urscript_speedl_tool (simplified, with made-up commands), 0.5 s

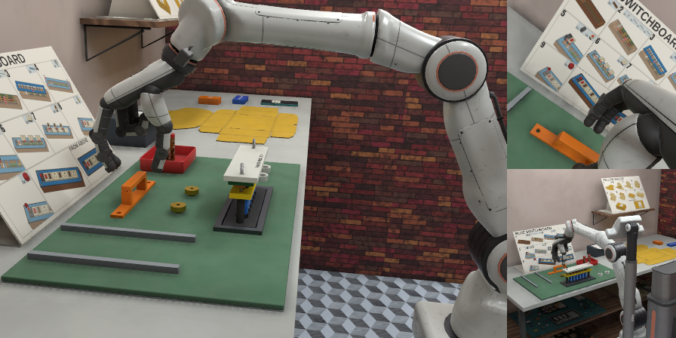R -208 283 907, 1 100 0, -99 1 12, 62, tips 21 24 177, 34 108 178, 9 108 178, -14 57 94, -30 55 84. Base. Camera 368, 1 30 95, 100 -4 0

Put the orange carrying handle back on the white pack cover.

speedl(in_tool([0.001, 0.001, 0.019, 0.00, 0.00, 0.00]), a=5)
rq_move(152)
set_thumb([0.000, 0.013, 0.000])
set_index([0.000, -0.010, 0.000])
set_middle([0.000, -0.012, 0.000])
set_ring([0.000, 0.000, 0.000])
set_little([0.000, 0.000, 0.000])
set_base([0.000, 0.000, 0.000])
